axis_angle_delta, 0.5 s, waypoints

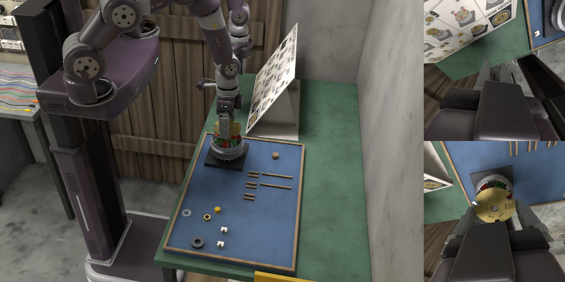R 398 0 1007, 1 0 -100, -1 -100 0, 90. L 388 248 1053, -1 0 -100, -57 -82 1, 22. Base. Camera 601 -1057 1849, -18 74 -65, 98 22 -2

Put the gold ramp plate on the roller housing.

right position: -0.2 0.0 -2.2; rotation: 0.18 0.08 0.98 0.8; gripper: 8.2
left position: 0.0 0.0 0.0
base: 0.0 0.0 0.0
